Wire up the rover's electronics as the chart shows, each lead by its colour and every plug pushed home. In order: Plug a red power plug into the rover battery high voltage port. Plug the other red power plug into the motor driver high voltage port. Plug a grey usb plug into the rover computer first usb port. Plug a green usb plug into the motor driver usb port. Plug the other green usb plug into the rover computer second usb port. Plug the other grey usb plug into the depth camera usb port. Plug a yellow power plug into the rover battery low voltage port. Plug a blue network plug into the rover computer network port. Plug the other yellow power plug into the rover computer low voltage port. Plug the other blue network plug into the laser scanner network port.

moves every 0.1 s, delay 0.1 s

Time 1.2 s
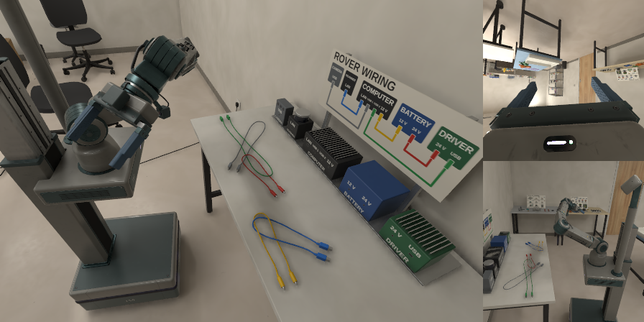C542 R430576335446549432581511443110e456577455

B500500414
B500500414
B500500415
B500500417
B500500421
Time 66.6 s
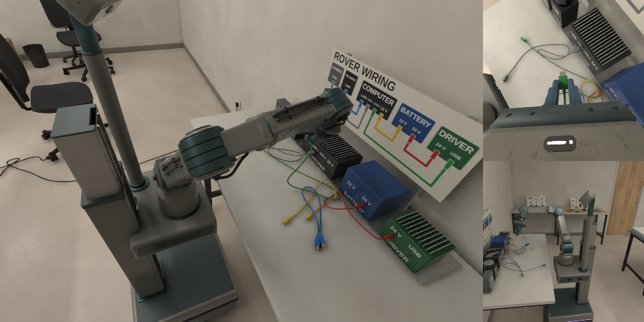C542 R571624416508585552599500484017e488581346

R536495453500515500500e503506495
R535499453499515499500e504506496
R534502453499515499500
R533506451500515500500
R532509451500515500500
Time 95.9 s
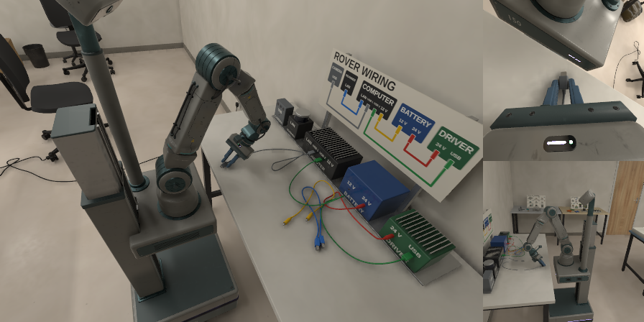C542 R492681446447582480426467559020e486563417

R497505501492500489500
R498505501493500491500e482498518
R499505500493500492500e475498526
R499504500494500493500e471499527
R499504500495500493500e472500526
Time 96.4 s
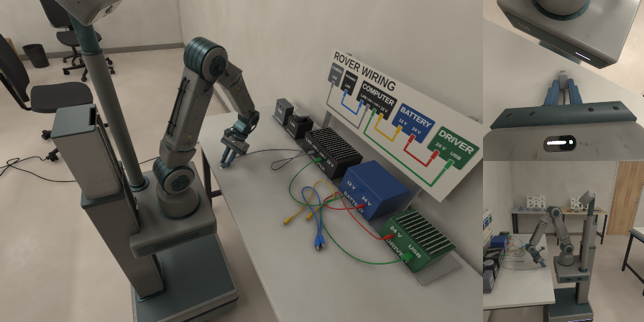C542 R491682447462586468422489562018e479562424

R499503500496500493491e472501524
R499503500497500495491
R499503500499500498491
hold
hold
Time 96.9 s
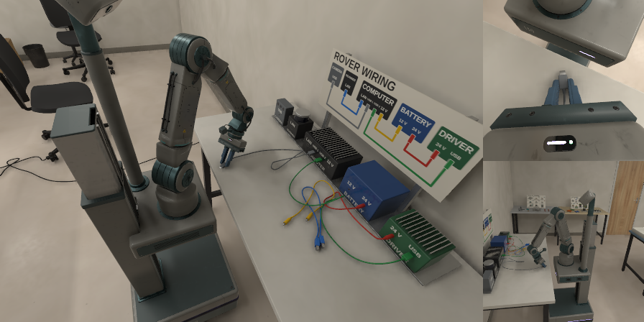C542 R491683447469587461422500562017e469562433

R503491504501493500500
R508480510501485500500
R517479522500474500500
R525486533500466500500
R529492541499461500500
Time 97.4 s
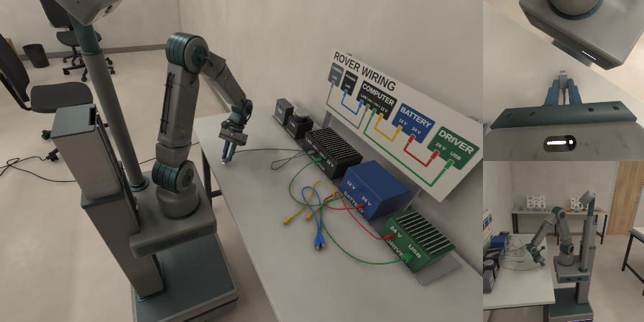C542 R496676453480587456408500540017e467562434

R530493542500461500500
R530494542500461500500
R530494543501461500500
R529494544501460499500
R529494545501460499500
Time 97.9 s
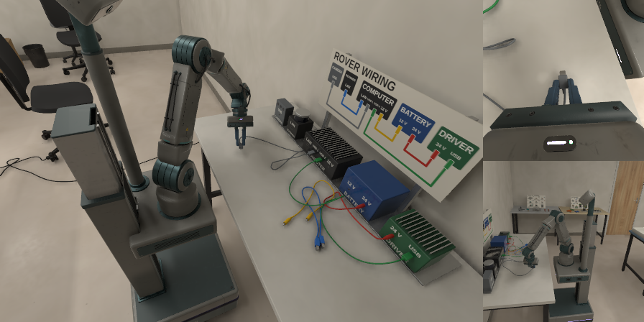C542 R511673474513587453404499472017e468567444

R530494546500461500500
R530494546500461500500
R529494546501461500500
R528494546501461500500
R528494547501460500500
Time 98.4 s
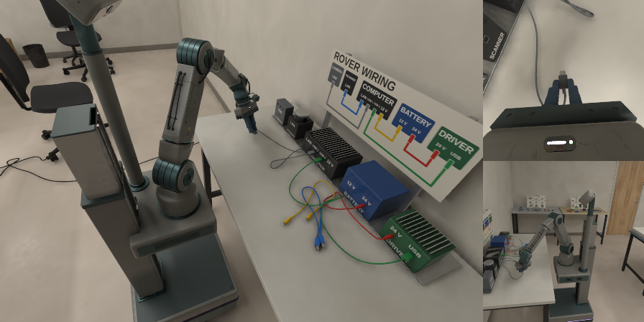C542 R526670498540587472445499417017e471570448

R527495547501460500500
R526497547501461500500
R526499547501461500500
R526502545501464500500
R526505539501468500500
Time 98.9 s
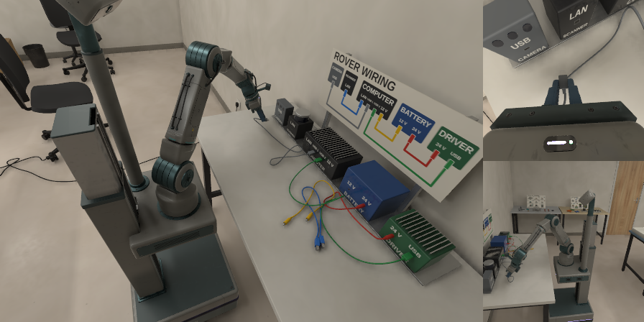C542 R540668522548588504511499401017e479574450

R525508528501478500500
R523509516502488500500
R514506507
R505502502501499500500
hold
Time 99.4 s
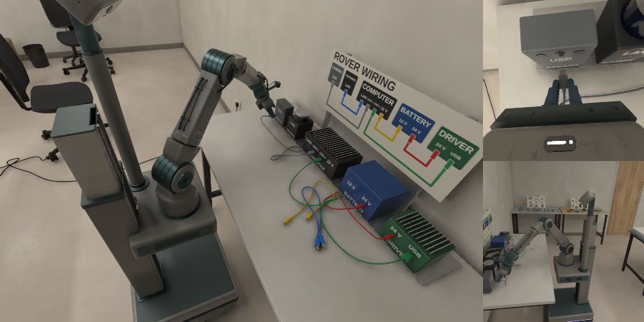C542 R550671532545587518537500407017e487579452

hold
hold
hold
R506500502499500499500
R512500504
R514500505500500499500
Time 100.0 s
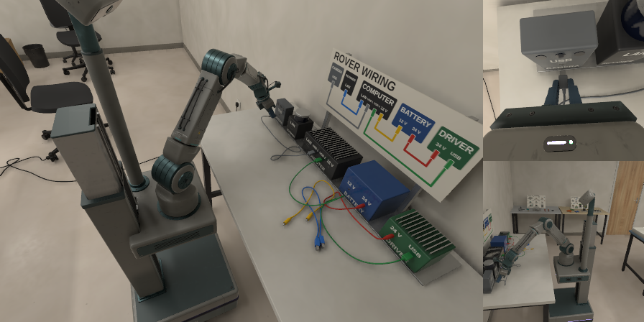C542 R552671533546587518537499407017e488580453

R512500504
R511500505
R513500505
hold
R507500503
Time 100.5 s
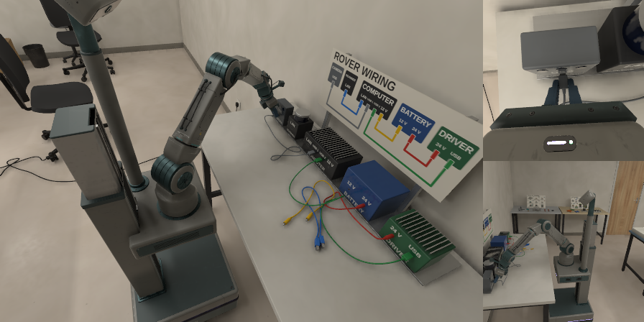C542 R556671534545588517537499407017e491583454

hold
hold
R503500501
R500500500
R499500499
R499499499500500499512
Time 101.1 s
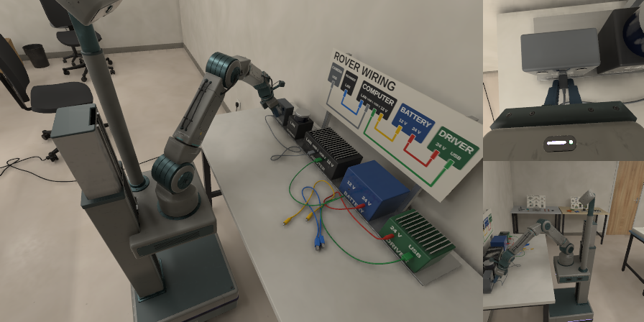C542 R556671534546587518537500407017e490582454

hold
hold
R499500500
R498499500
R494489496500499500500
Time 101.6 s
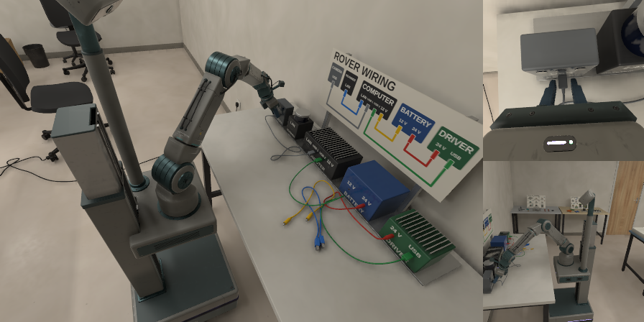C542 R555671534547587518537499407029e490581454

R492479489500498500500
R494478473500494501500
R499485457499490502500
R504492446499488502500
R504495445499487502497
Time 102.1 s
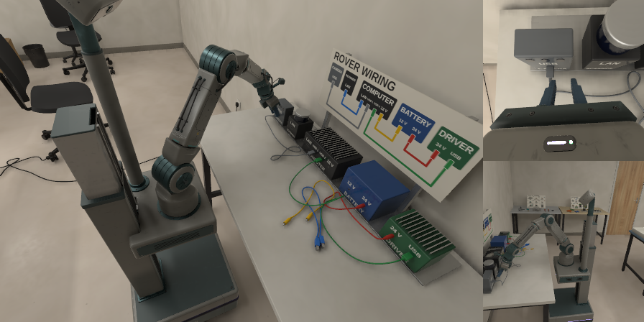C542 R553663521544587522546499411029e487573444

R504499445499487502500
R504501445499487502500
R504502445499487502500
R504502445499487502500
R504502445498487502500
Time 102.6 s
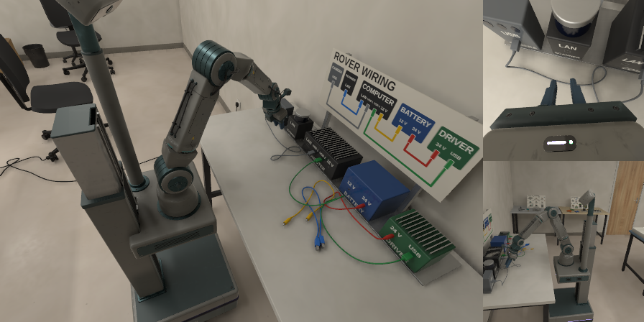C542 R555663490534589530567499426026e486563417

R504502445498487502500
R504502445498486502500
R504502444499486502500e500499459
R504502444499486502500e499500460
R504502443498487501500e498501463
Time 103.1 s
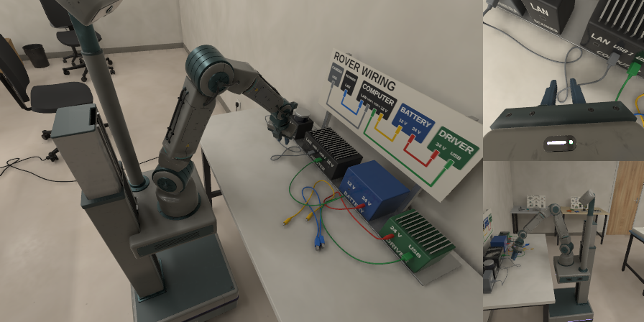C542 R556664465525590535581500442026e485561401

R504502444498487501500
R504503444498487501500
R504504446498487501500
R504505448498487501500
R504507451498488501500
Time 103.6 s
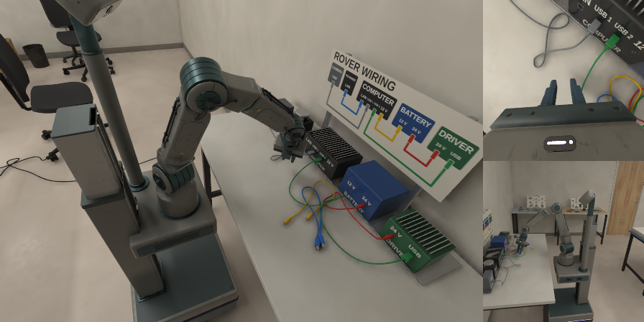C542 R557665437516592537593499462026e483562383

R504509453499489501500
R502510461499491501500
R502509470499493501500
R501505484499496500500
R500502494499498500500
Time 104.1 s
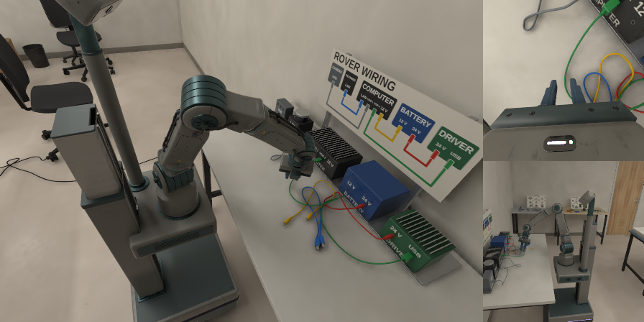C542 R559670416508592537598500478026e485567369

hold
hold
hold
R500508502
R501516503500500500494
R501523503
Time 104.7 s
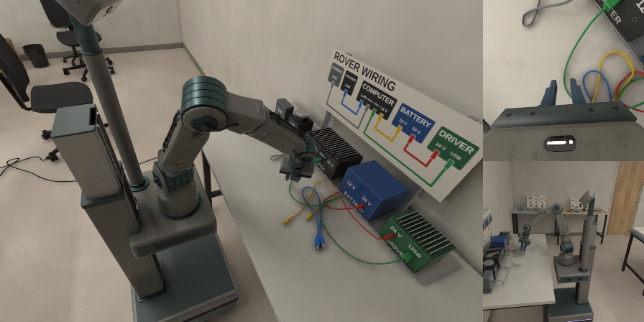C542 R558672417508593537598500479025e487568369

R500524502
R499522502
R500517501
R500509500
hold
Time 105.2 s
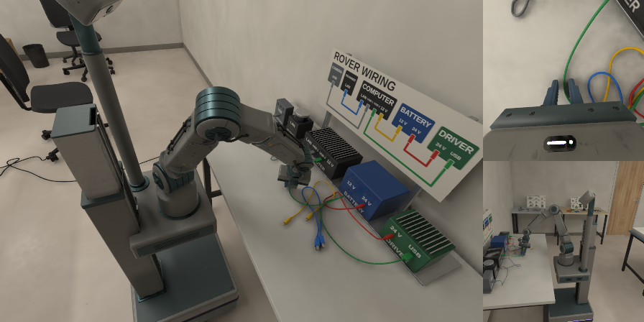C542 R559682418508593537598500479020e493572367

hold
R500500500500500500480
hold
hold
hold
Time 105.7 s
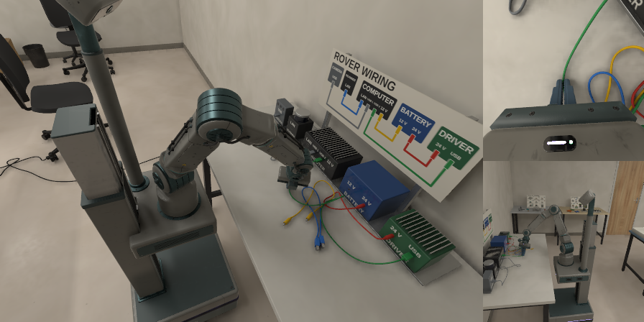C542 R559682418508593537598500479003e493572367

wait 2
R500486502
R500472505500501500500
R500462512500502500500
R499462521500504500500
R498470534500507500500
